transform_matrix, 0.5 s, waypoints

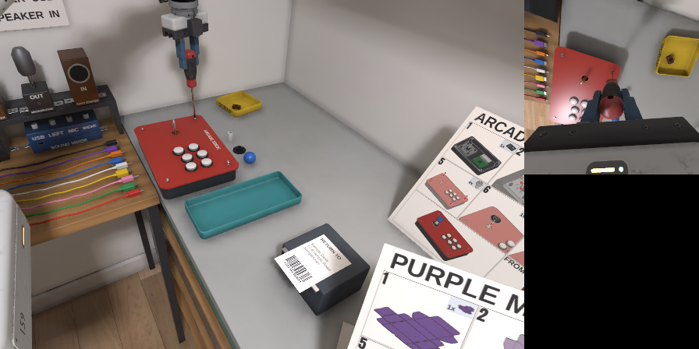R 579 497 222, 1 0 -100, 92 39 1, 31. Base. Camera 319 -346 554, 40 66 -63, 88 -48 6
matrix: -0.390 0.921 0.007 0.579 0.921 0.390 0.002 0.497 -0.001 0.007 -1.000 0.222; gripper: 0.031
base: 0.000 0.000 0.000

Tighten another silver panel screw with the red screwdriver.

matrix: 0.519 0.855 0.003 0.581 0.855 -0.519 0.006 0.498 0.007 -0.001 -1.000 0.221; gripper: 0.022
